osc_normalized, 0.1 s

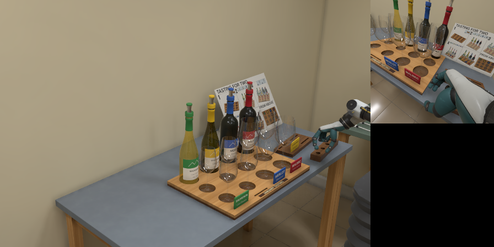R 519 -415 107, -2 41 -91, 98 17 5, 32, tips 15 23 124, 24 70 125, 6 70 125, -10 40 66, -22 39 59. Base. Camera -325 1295 989, 65 -65 -39, -71 -71 0

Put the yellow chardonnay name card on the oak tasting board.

[-0.006, 0.002, 0.004, -0.002, -0.002, -0.002, 0.34, 0.000, 0.000, 0.000, 0.000, 0.000, 0.000, 0.000, 0.000, 0.000, 0.000, 0.000, 0.000, 0.000, 0.000, 0.000, 0.056, -0.035, 0.002]
